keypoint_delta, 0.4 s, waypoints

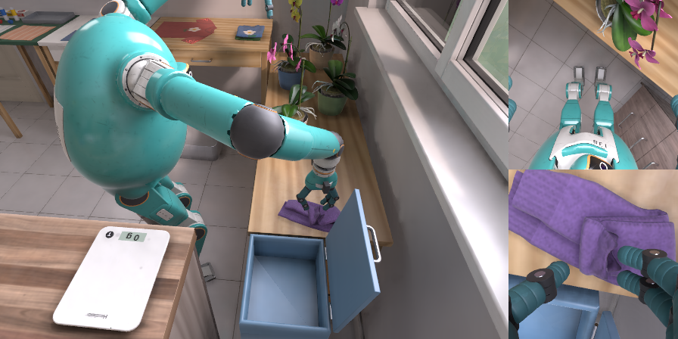R 178 715 595, -1 100 1, 99 1 17, 39, tips 0 -29 145, 12 28 147, -12 28 146. L 7 284 1045, 0 100 0, 49 0 -87, 126, tips 0 75 145, 12 -74 147, -12 -74 147. Base. Camera 1505, -1 69 73, 100 1 0

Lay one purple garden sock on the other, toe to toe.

R479464506495501509506501492t500497500i500503501m500503500 L500499500500500500499500500 B500500500
